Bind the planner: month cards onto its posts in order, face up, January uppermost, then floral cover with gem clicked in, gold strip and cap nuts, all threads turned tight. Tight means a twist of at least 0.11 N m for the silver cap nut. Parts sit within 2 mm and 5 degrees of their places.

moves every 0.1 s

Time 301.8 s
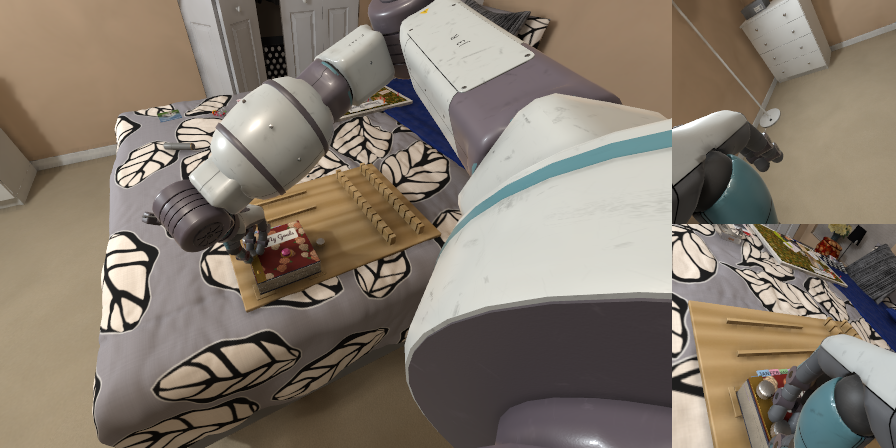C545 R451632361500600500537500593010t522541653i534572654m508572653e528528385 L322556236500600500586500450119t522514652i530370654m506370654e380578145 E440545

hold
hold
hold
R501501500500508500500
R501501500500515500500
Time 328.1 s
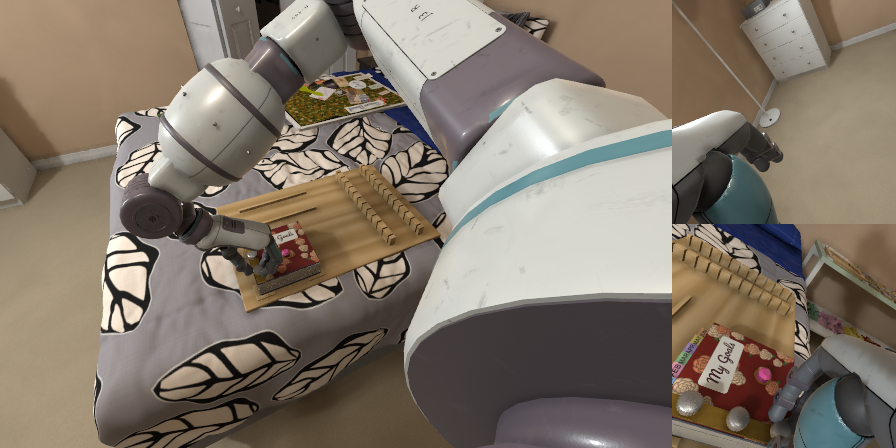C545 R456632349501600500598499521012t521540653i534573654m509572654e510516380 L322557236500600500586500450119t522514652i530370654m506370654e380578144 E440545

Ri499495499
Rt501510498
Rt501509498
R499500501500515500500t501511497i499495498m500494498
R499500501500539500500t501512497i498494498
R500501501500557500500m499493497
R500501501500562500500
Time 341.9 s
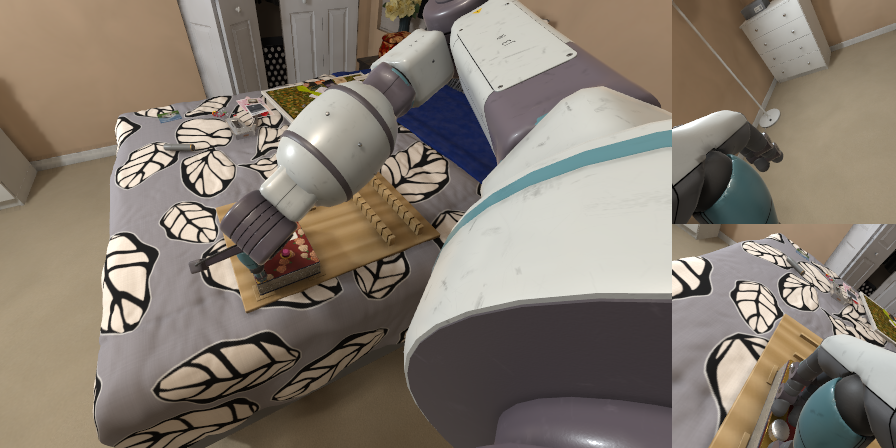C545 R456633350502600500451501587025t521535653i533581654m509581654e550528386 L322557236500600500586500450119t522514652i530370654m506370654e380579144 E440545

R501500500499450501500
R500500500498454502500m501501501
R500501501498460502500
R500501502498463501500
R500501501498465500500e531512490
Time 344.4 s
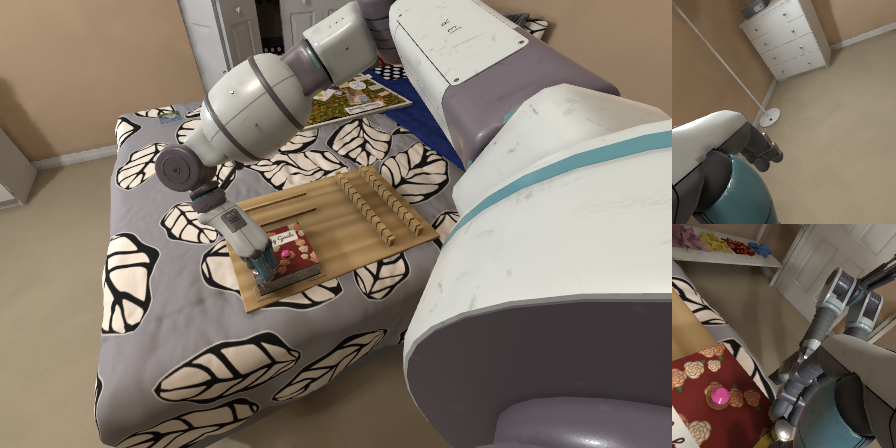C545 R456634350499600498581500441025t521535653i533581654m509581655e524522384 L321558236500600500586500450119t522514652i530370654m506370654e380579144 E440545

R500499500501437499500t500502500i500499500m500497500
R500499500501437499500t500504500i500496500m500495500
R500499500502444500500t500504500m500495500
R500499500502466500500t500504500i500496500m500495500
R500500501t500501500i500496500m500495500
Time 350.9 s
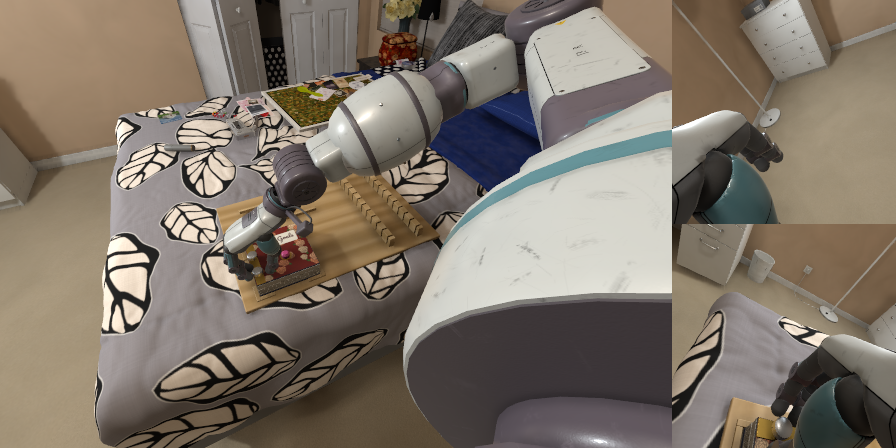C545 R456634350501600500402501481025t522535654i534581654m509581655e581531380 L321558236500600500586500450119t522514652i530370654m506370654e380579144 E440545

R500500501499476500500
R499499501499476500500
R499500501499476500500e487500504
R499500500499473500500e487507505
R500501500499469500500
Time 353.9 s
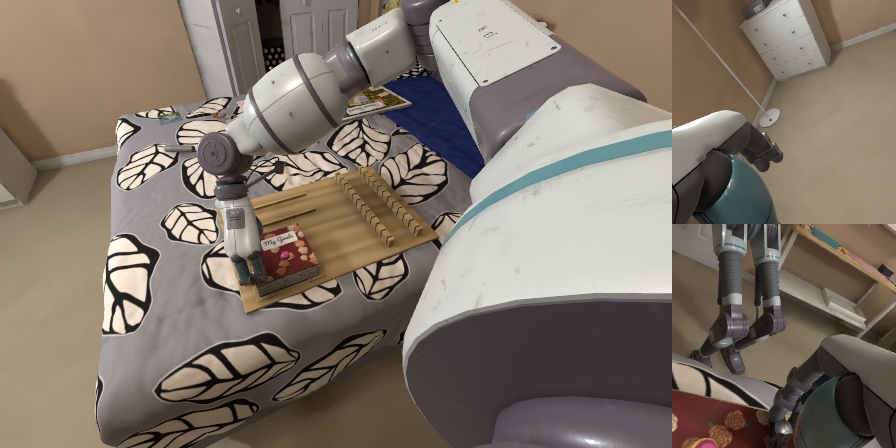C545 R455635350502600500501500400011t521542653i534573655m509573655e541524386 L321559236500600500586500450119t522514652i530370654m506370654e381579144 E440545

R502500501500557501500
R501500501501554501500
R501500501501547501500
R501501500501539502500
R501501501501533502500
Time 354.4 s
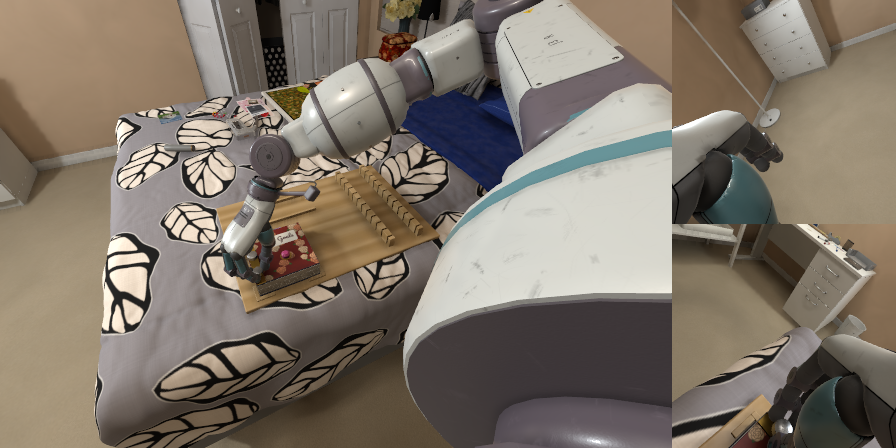C545 R455634351502600500431501428011t522542653i534574655m509574655e568528383 L321558236500600500586500450119t522514652i530370654m506370654e380579144 E440545

R501500501501531501500
R501500501500529501500
R501501500501527501500i498491497
R500501500501526501500e517512495
R500500501501526500500
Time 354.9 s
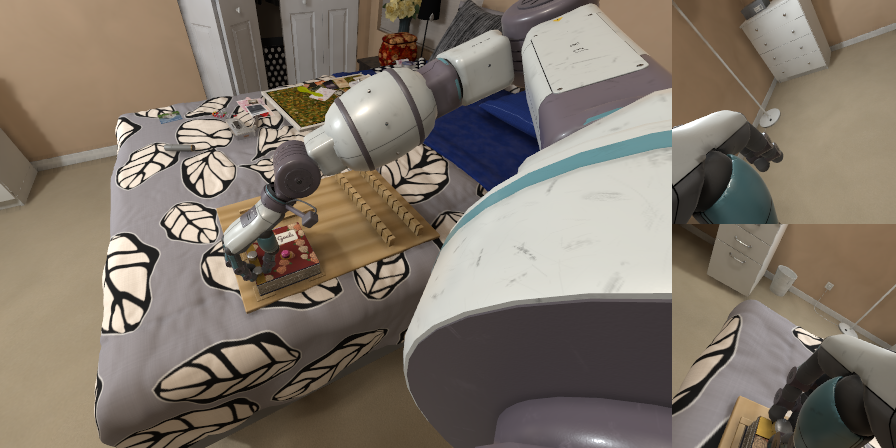C545 R456634350501600499403501475011t522542653i534574655m509573655e579530380 L322558236500600500586500450119t522514652i530370654m506370654e380579144 E440545

R501500501501526500500
R500500501501526500500
R500500501501527501500
R500500501501528501500
R500500501502529500500
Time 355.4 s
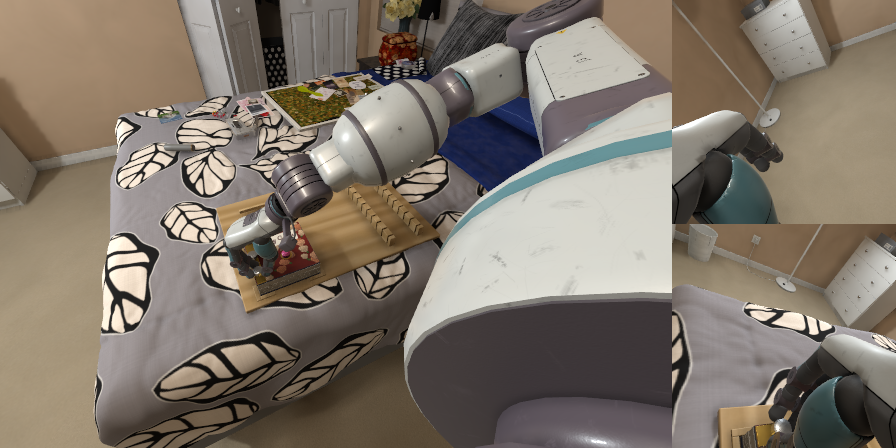C545 R456633350501600499402501522011t523542653i534574655m509573655e582534379 L322557236500600500586500450119t522514652i530370654m506370654e380579144 E440545

R500500500502533500500t499513496
R499500500501536500500
R499499500501539500500e457491512
R499500501501544500500
R500501500501550499500
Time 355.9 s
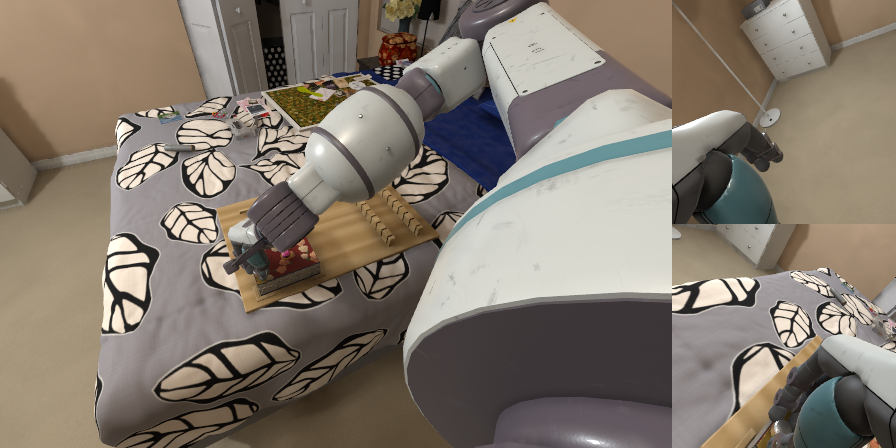C545 R456634350500600499439501579011t522541654i534573655m509572654e565530384 L321558236499600500586500450119t522514652i530370654m506370654e380579144 E440545

R499500500501554499500
R499500500501557498500
R499500500501559498500e425502499
R499500499501557498500t503512497i499495498m500496498
R499500499501539498500t503504499i500499499m500499499
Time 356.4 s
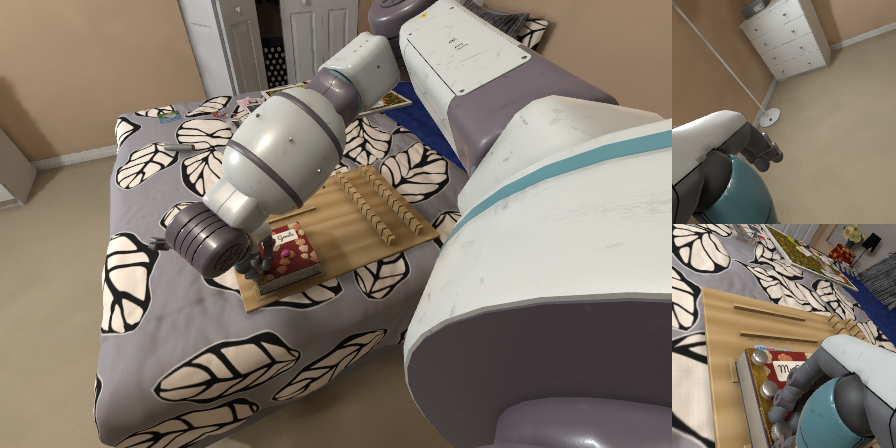C545 R456633350499600499532501595011t516541653i534572654m509573655e530529386 L322557236500600500586500450119t522514652i530370654m506370654e380579144 E440545

R500499499501518498500t503499500i500501500m500499500
R501500499t502499500m500499499
Rt501499500i500502500
Rm500500499
Rt501498500i500503500m500502500
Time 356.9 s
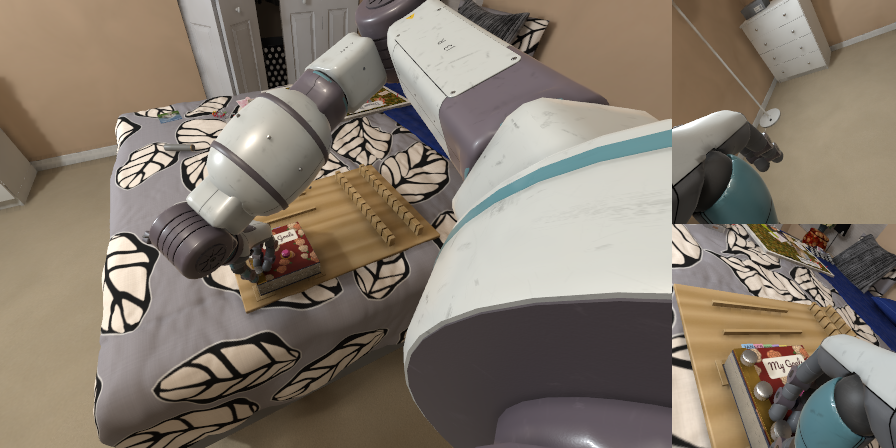C545 R456633350501600500539500592015t518538653i534575654m509575654e524529385 L322557236500600500586500450119t522514652i530370654m506370654e380579144 E440545

Rt501494500i499507500m500507500
Rt502496500i499508500m500508500
Rt502498500i500504500m500505500
R500500500500498500500m500501500
R501500501499478500500t501501500e520499502
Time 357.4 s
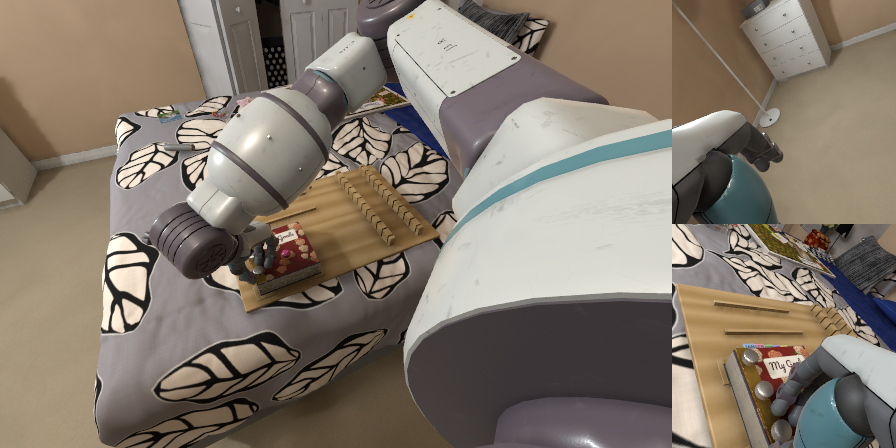C545 R456633350501600500536500593026t521535653i534581655m509581654e524529385 L322557236500600500586500450119t522514652i530370654m506370654e380579144 E440545

R502500502499455500500
R503499501499442501500
R502499501499440501500
R502499500499443501500
R501500500499447501500e582513491
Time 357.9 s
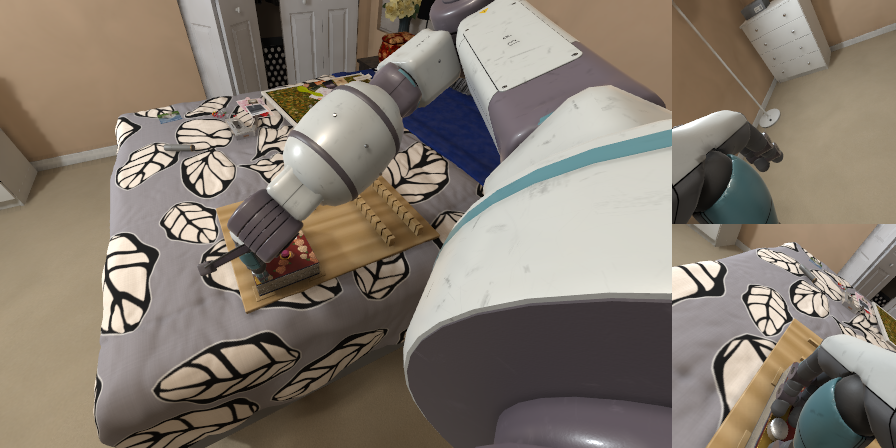C545 R456633350502600500443501582024t521535653i534581655m508579654e553527385 L321557236500600500586500450119t522514652i530370654m506370654e380579144 E440545

R500500500499455502500
R500502501499473502500m501502501
hold
R499502501m501503502
Rm501504502
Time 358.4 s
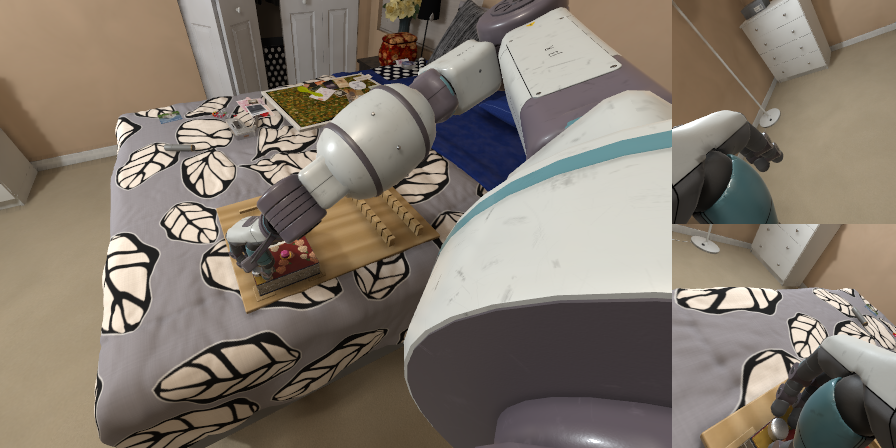C545 R456633350501600501420500560024t521535653i534581655m509578654e572532383 L321558236500600500586500450119t522514652i530370654m506370654e380579144 E440545

hold
R499502499m500505502
R498502498t500503500i500498500m500500501
Rt500506500i500495500m500496500
Rm500495500
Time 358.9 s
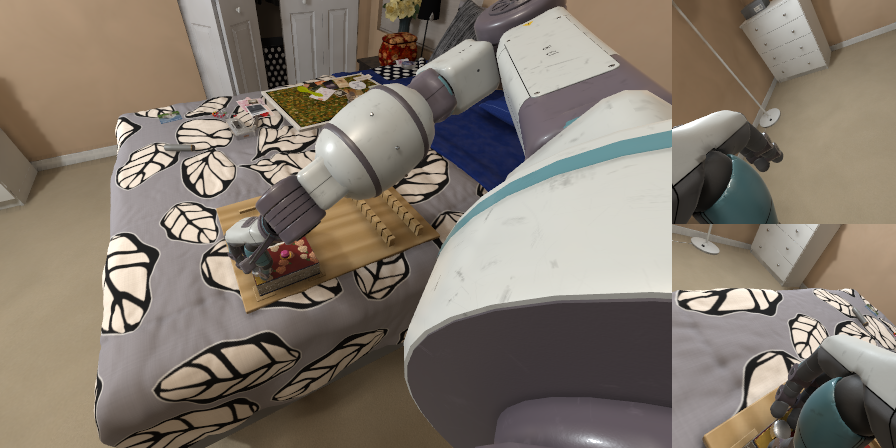C545 R456633350500600500420500560018t521539653i534578655m509577655e571531383 L321558236500600500586500450119t522514652i530370654m506370654e380579144 E440545

Rt500505500i500495500m500495500
Rt501500500i500495500m500495500
Ri500495500m499500500
Rt501507498i499498499m499497498
Rt501517495i499495498m499494497
Rt502525492i498491496m499490496
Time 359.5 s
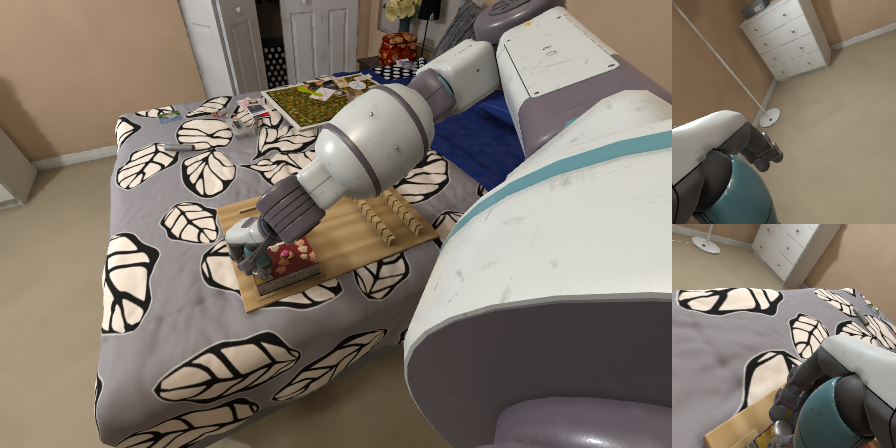C545 R456634350500600500420500560013t522540653i534574655m509574654e571531383 L321558236500600500586500450119t522514652i530370654m506370654e380579144 E440545

Ri498490496m500490495
Ri498490496m500489495
R499500501
Rt501523492m499490496
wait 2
R500500501500508500500
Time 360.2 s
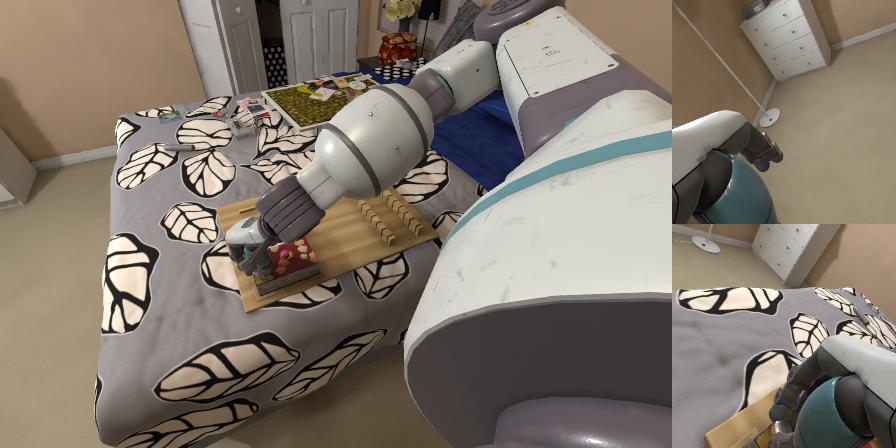C545 R456634349501600500420501561010t522542653i534573654m509573654e570531383 L321558236500600500586500450119t522514652i530370654m506370654e380579144 E440545

R500500501500516500500
R499500501500521500500
R499500501500520500500
R500500501501513499500
hold
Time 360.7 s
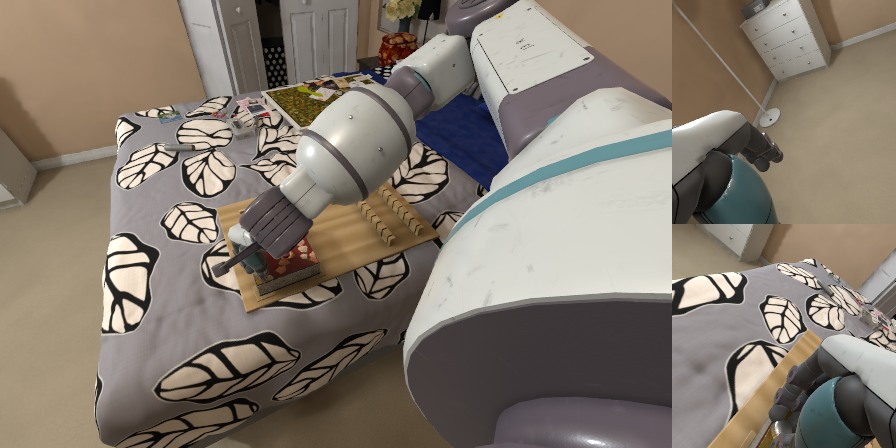C545 R456634349500600500440501580010t519542653i534573654m509574654e560529385 L321558236500600500586500450119t522514652i530370654m506370654e380579144 E440545

hold
hold
R500500501500508500500
R500500501500515500500
R500500501500513500500
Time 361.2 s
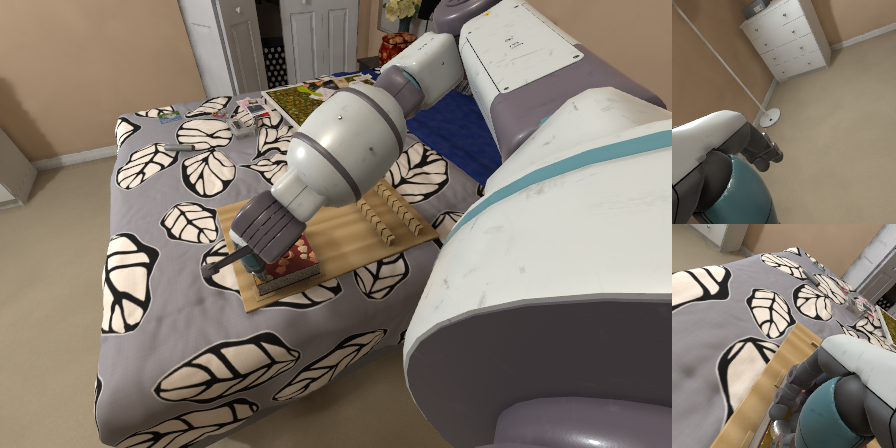C545 R456634349501600500451501587009t518543653i534573654m508572654e555528385 L321558236500600500586500450119t522514652i530370654m506370654e380579144 E440545

Rt506522492i497489496
hold
hold
R500500501500508500500
R499500500500515500500
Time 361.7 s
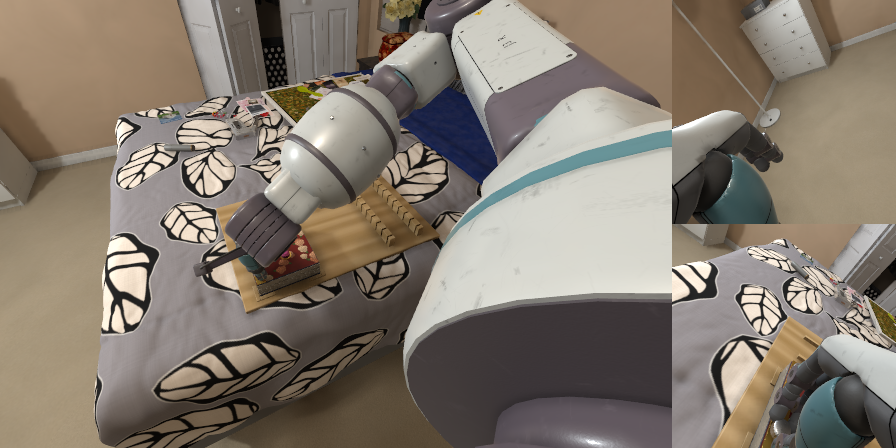C545 R456634350500600500459501591009t518543653i534573654m508572654e551528386 L321558236500600500586500450119t522514652i530370654m506370654e380579144 E440545

R499500500500512499500
R499500500500505499500t509522492
hold
hold
R500500501500509500500
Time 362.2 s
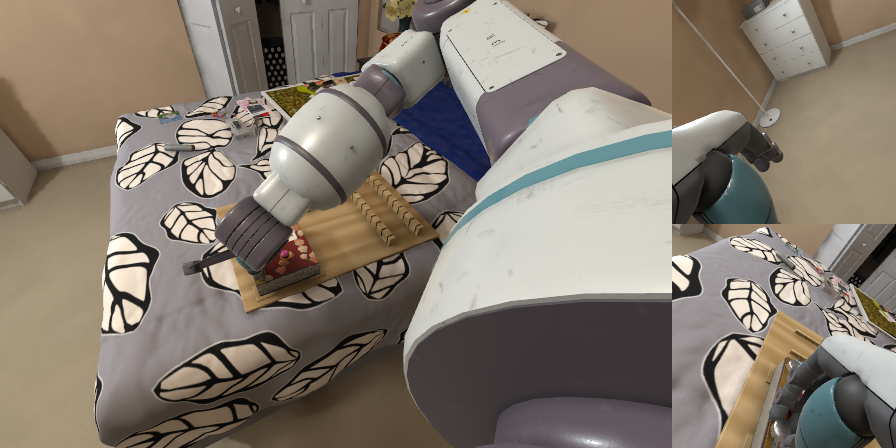C545 R456634349501600500467501594009t517543652i534573654m508572654e546527386 L321558236500600500586500450119t522514652i530370654m506370654e380579144 E440545

R500500501500516500500
R500500500500513500500t510523492
hold
hold
hold
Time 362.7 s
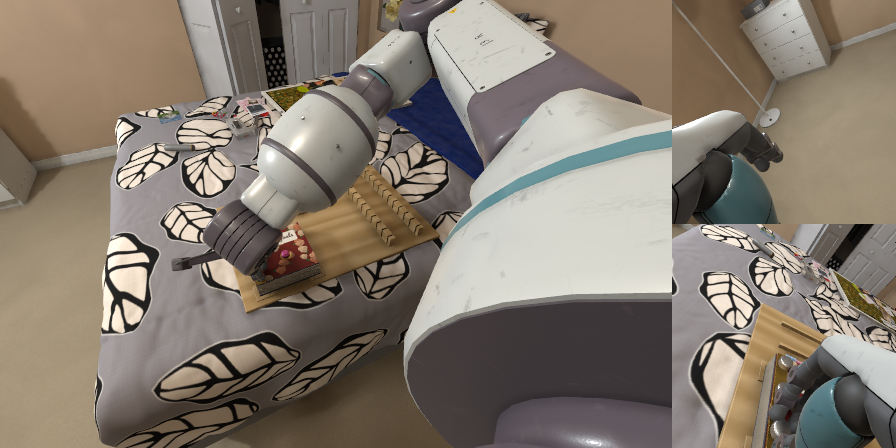C545 R456634349500600499480501598009t517543652i534573654m508572654e541527386 L321558236500600500586500450119t522514652i530370654m506370654e380579144 E440545

R500500501500509499500e489502501
R500500501500516499500t511523492
R499500500501513500500
hold
R499499500500501500500
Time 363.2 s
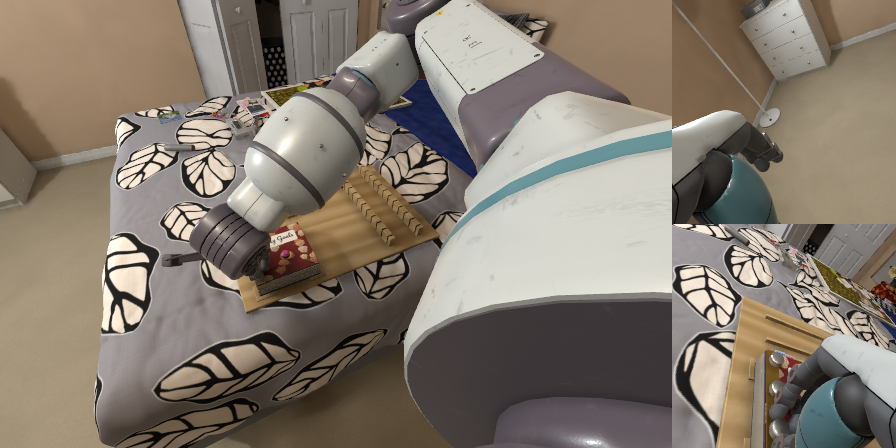C545 R456634349501600500495500600008t518543652i534575654m508569652e536528386 L321558236500600500586500450119t522514652i530370654m506370654e380579144 E440545

Rt512523493i498487496m500495498
hold
R498500501500501500500t511523492i497485495m500497499
R498500501500508500500
R498500501500514500500
R497500501500512500500
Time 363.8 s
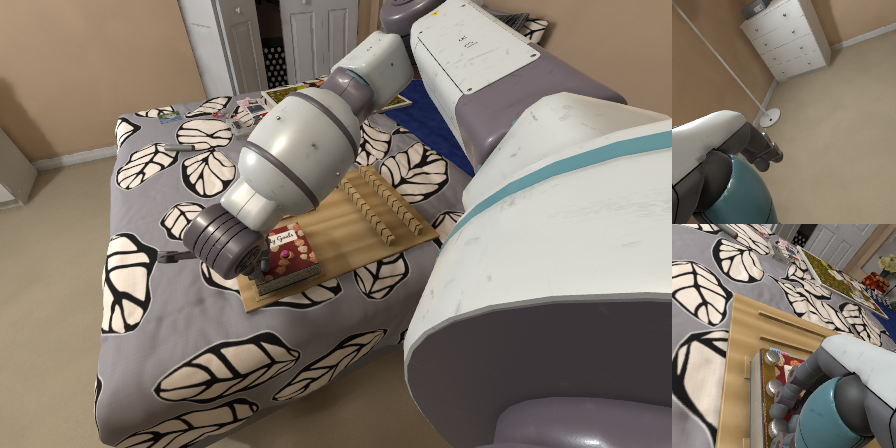C545 R456634349501600500505500600008t518543653i534575655m508569653e533528386 L321558236499600500586500450119t522514652i530370654m506370654e380579144 E440545

hold
Rt513523492
hold
R498500501500502500500
R498500501500509500500
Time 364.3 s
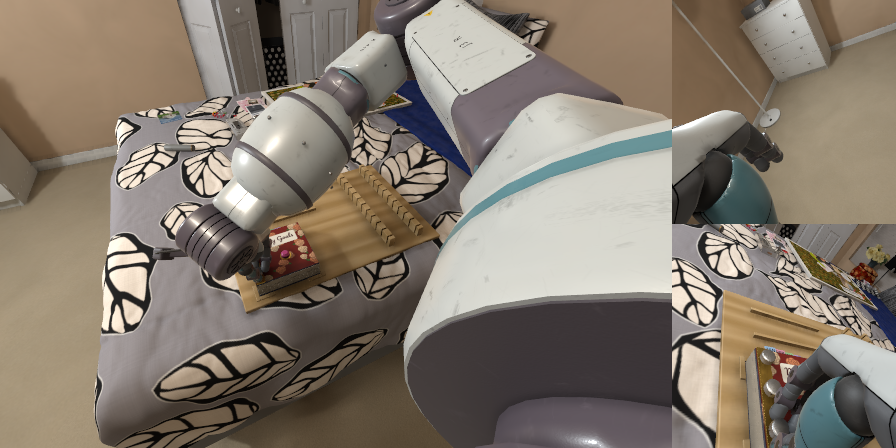C545 R456634349501600500510500599009t522542653i534575655m508569653e531528386 L321558236500600500586500450119t522514652i530370654m506370654e380579144 E440545

R499500501500515500500
R499500501500512500500
hold
Rt503523491
Rt498522492i498487495m500494497
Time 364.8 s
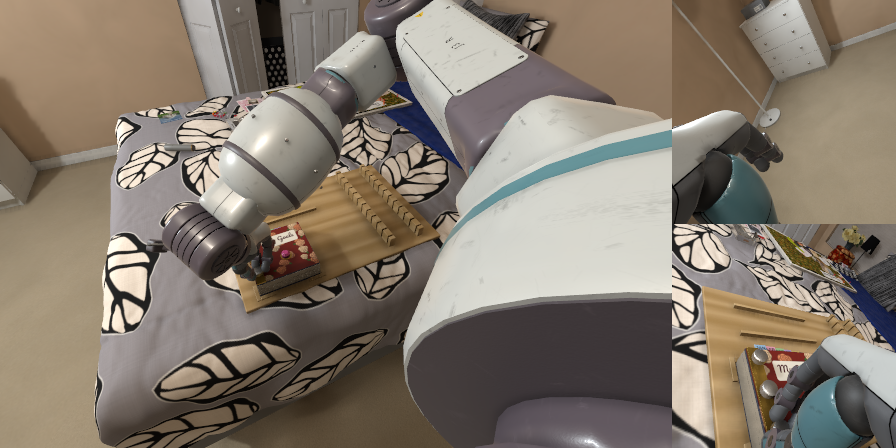C545 R456634349501600499524500597008t529543653i533573654m508571654e528529385 L321558236500600500586500450119t522514652i530370654m506370654e380579144 E440545

Rt498517495i498490497m500495498
Rt500506498i499497499m500498499
Rt501500500i500501500m500501500
Rt501500500
Rt500500499i500501500m500501500
Rt500500499m500501500
Rt500498500i499503500m500503500
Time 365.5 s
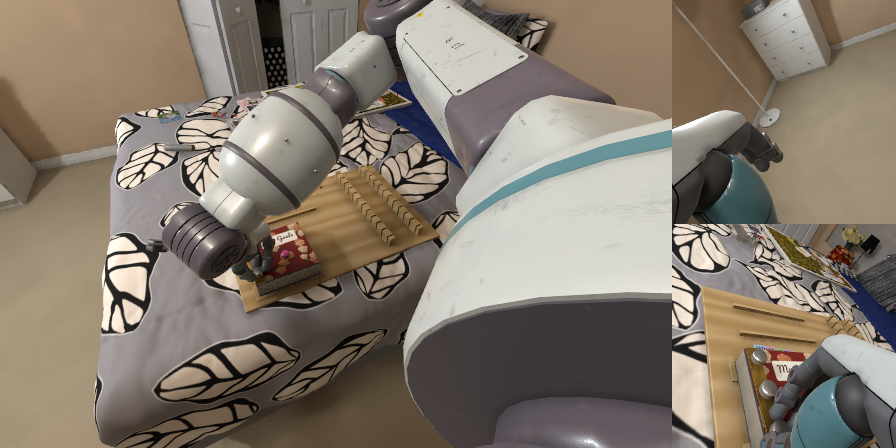C545 R456634349501600499524500597013t530540653i534575655m508572654e528529385 L321558236500600500586500450119t522514652i530370654m506370654e380579144 E440545

Rt497495500i500507500m500508500
Rt494494500i500507499m500509500
Rt493496500i500503500m501506501
Rt495499500m501502501
hold
hold
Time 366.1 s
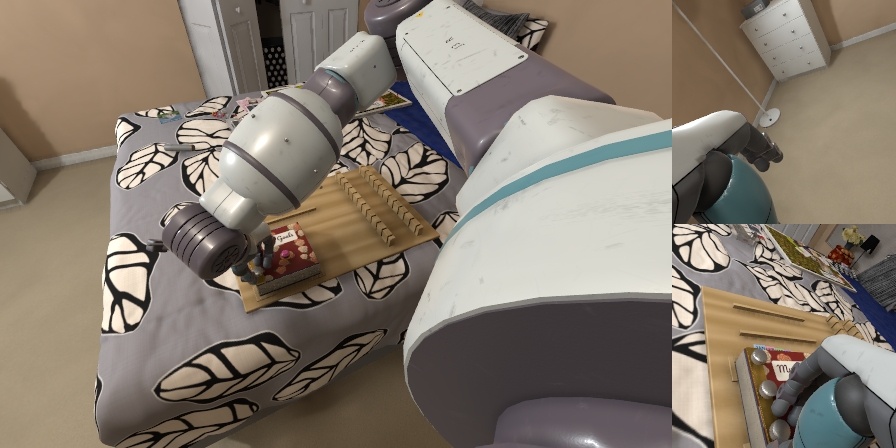C545 R456634349501600499524500597026t522535653i533581655m509581655e528529385 L321558236500600500586500450119t522514652i530370654m506370654e380579144 E440545

R500500501500478500500e520500501
R500500501500457500500t499500500
R502499501500446500500
R503499501499445501500
R502500501499447501500e583509494
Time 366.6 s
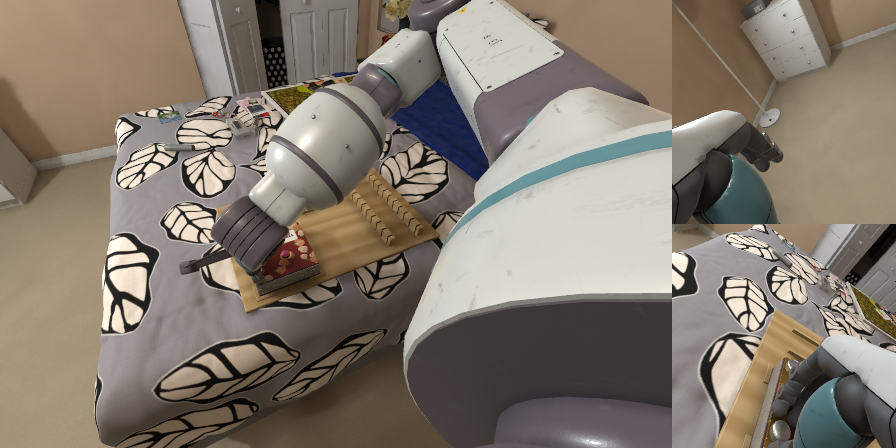C545 R456634350502600500459501591026t521535653i533581655m509581655e549527386 L321558236500600500586500450119t522514652i530370654m506370654e380579144 E440545

R501500501499450501500
R500501501499464501500
R500501501499483502500
Rm500503501
hold
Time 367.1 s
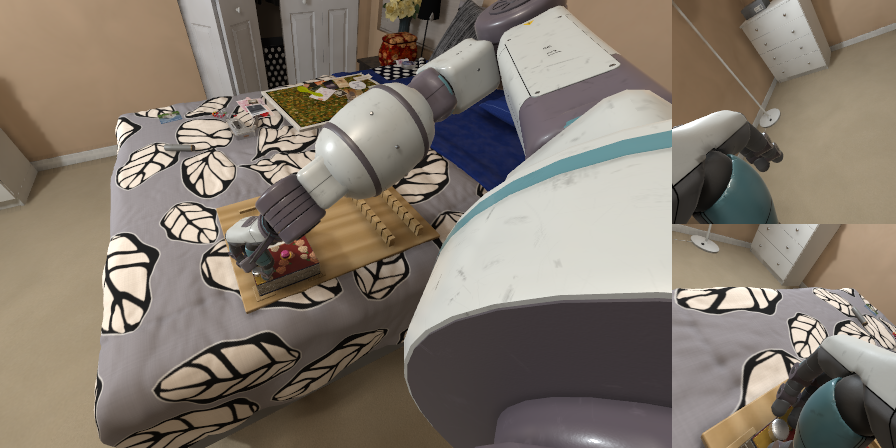C545 R456633350501600501420500560025t521535653i533581655m509579654e571531383 L321558236500600500586500450119t522514652i530370654m506370654e380579144 E440545

R499501500499500500500
hold
R499501500m500504501
Rt500501500m500502501
Rt500504500i500496500m500497501
Rt500505500m500496500
Rt500505500i500495500m500495500
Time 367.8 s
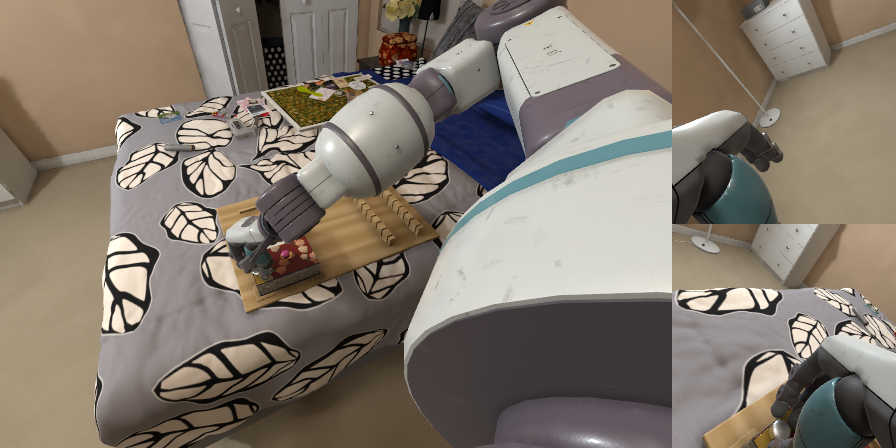C545 R456633350501600500420500560019t522538653i533578655m509577655e571531383 L321558236500600500586500450119t522514652i530370654m506370654e380579144 E440545

Rt500505500i500495500m500495500
R500501500t500499500i500495500m500495500
Rt500499500i500498500m500498500
Rt500508498i500497499m500498499
Rt502518495i499494498m500495497
Rt503525491i498490496m499491495
